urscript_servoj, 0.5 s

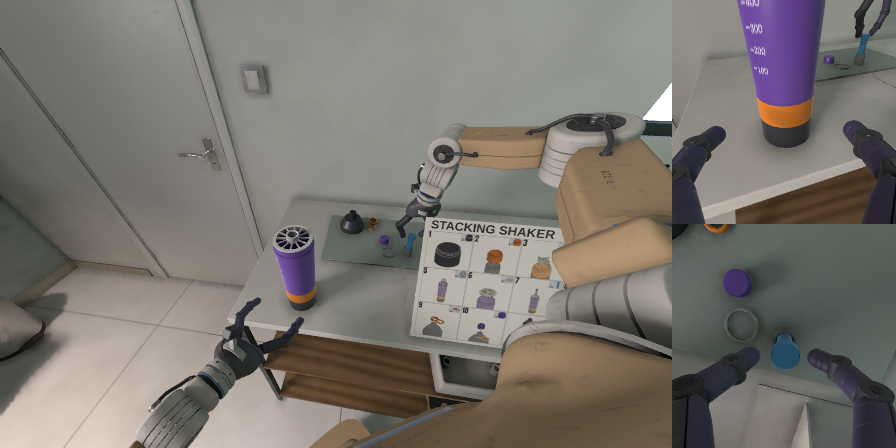R joints 114 65 -126 85 -69 3 -133, 410 -539 104, 15 -8 -98, -46 -89 0, 41, tips 0 -29 146, 0 28 147. L joints 15 14 -49 101 -14 -20 111, 399 -79 86, 53 -82 -24, -84 -54 0, 103, tips 0 60 147, 0 -60 147. Torso joints 515. Base. Head -33 39. Camera 92 -49 576, 65 -42 -63, -54 -84 0
servoj([1.9901, 1.1264, -2.2074, 1.4827, -1.1957, 0.0594, -2.3196]) # right
rq_move(173) # right
set_thumb([0.000, -0.029, 0.146]) # right
set_index([0.000, 0.028, 0.147]) # right
servoj([0.2544, 0.2376, -0.8616, 1.7662, -0.2420, -0.3450, 1.9455]) # left
rq_move(46) # left
set_thumb([0.000, 0.060, 0.147]) # left
set_index([0.000, -0.060, 0.147]) # left
set_torso([0.515])
set_base([0.000, 0.000, 0.0000])
set_head([-0.5679, 0.6795])

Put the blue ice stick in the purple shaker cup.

servoj([1.9655, 1.1325, -2.1923, 1.4820, -1.1848, 0.0488, -2.3239]) # right
rq_move(212) # right
set_thumb([0.000, -0.018, 0.146]) # right
set_index([0.000, 0.016, 0.147]) # right
servoj([0.2538, 0.2378, -0.8618, 1.7641, -0.2413, -0.3421, 1.9444]) # left
